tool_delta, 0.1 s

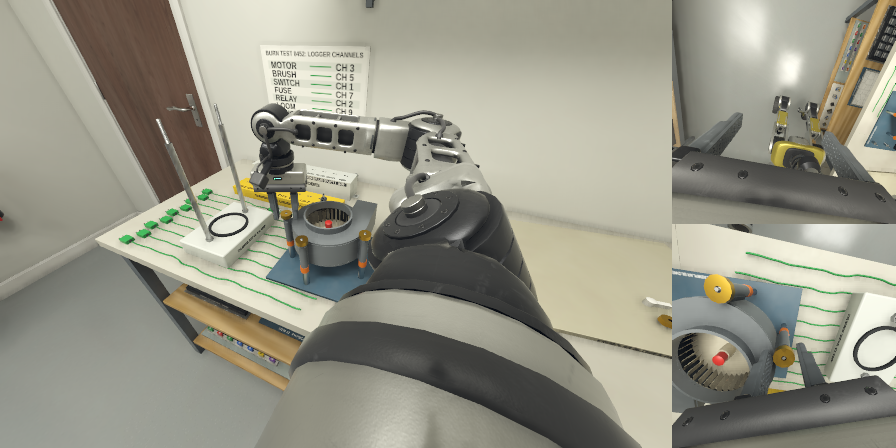R -121 336 471, 0 100 0, -100 0 -1, 35. L -304 49 -131, 0 100 0, 40 0 91, 110. Base. Head -66 38. Camera 492, 0 61 79, 100 0 0

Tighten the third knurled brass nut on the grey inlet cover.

R500500500500500443500 L500500500 B500500500 E500500
